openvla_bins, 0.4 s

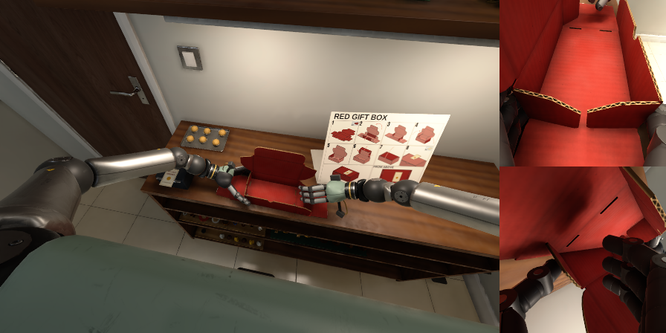R 222 96 736, -76 9 64, -62 20 -76, 41, tips 0 -31 145, 23 28 147, 0 28 146, -23 28 146. L 1 81 767, 89 38 26, -18 81 -55, 117, tips 0 72 146, 23 -68 147, 0 -63 147, -23 -64 147. Base. Head 11 55. Camera 707, 0 -57 -82

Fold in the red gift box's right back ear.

95 130 123 78 135 173 80 128 128 128 128 128 128 128 128 128 128 128 128 128 128 128 128 128 128 208 128 128 128 128 128 128 128 128 128 128 128 128 128 128 128 128 128
